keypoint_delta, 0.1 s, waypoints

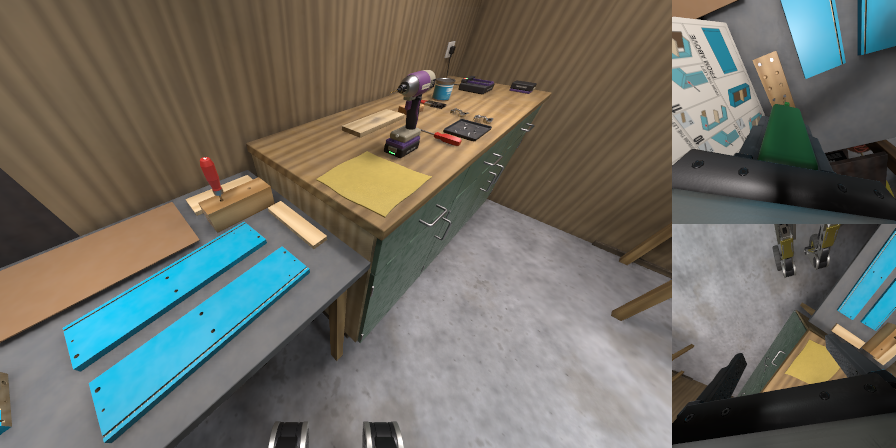R 206 -24 225, 0 100 0, -100 0 0, 110. L -780 258 -33, -3 100 0, 24 1 -97, 42. Base. Head 0 44. Camera 464, 0 70 72, 100 0 0

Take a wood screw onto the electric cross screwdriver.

R500499501 L500514500498500509502500491 B499500500 E500498
